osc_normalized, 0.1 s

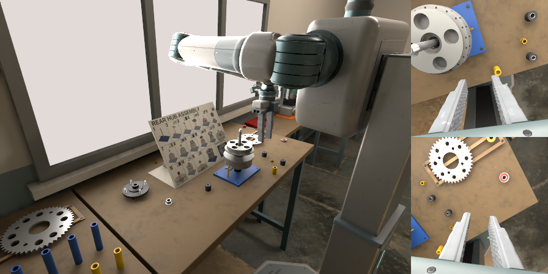R 434 -319 296, 0 1 -100, -50 -86 0, 31. L 314 -21 186, -7 0 -100, 0 -100 0, 42. Base. Camera -228 752 579, 71 -58 -40, -63 -78 1

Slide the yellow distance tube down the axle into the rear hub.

[0.000, 0.000, 0.000, 0.000, 0.000, 0.000, 0.51, -0.048, -0.062, -0.131, -0.003, -0.018, 0.000, 0.39, 0.000, 0.000, 0.000]
